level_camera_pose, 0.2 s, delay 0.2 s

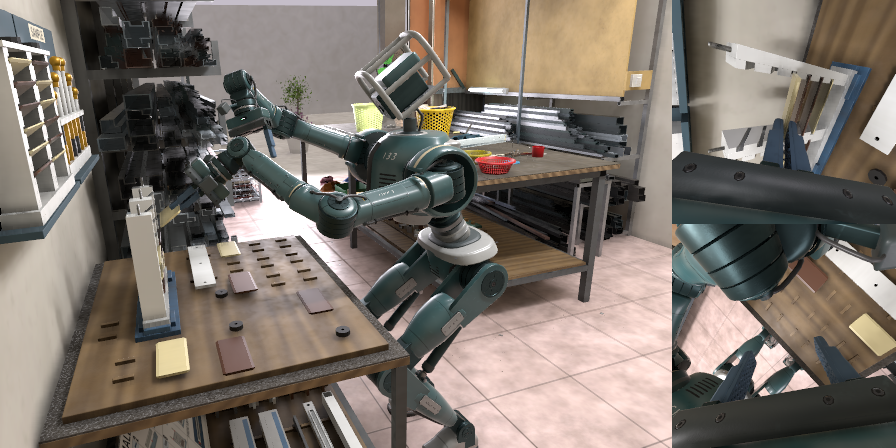R -213 216 1302, 24 92 -30, -92 31 23, 74. L -398 303 1147, -77 57 -28, 54 82 20, 4. Base. Camera 532, -1 30 95, 100 3 0
R447554576524592470408531523074 L401576537423557472554582520004 B500500500

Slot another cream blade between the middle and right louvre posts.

L395580535423557473554582519000
